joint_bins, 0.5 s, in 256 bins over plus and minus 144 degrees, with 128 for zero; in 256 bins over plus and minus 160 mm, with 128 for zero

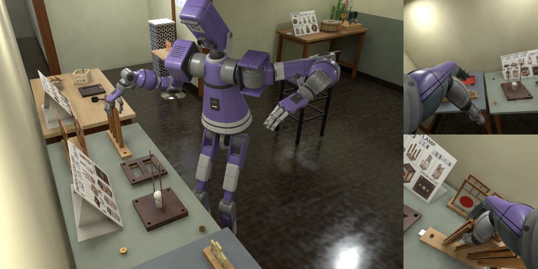R joints -26 31 64 121 51 -78 4, 204 -553 257, 0 0 -100, 86 -50 0, 36, tips 15 22 124, 24 73 125, 6 74 125, -10 40 65. L joints 86 125 -67 119 140 -51 -23, 288 400 490, 17 -38 -91, -95 20 -26, 96, tips 15 12 123, 21 -106 124, 4 -106 125, -13 -107 122. Torso joints 520. Base. Camera 1375 747 1095, -73 -45 -51, -52 85 -2

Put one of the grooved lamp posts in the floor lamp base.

128 127 127 127 127 129 127 59 128 128 129 128 124 129 128 125 129 128 128 130 128 128 128 128 128 128 128 255 128 128 128 128 128 128 128 128 128 128 128 128 128 128 128 128
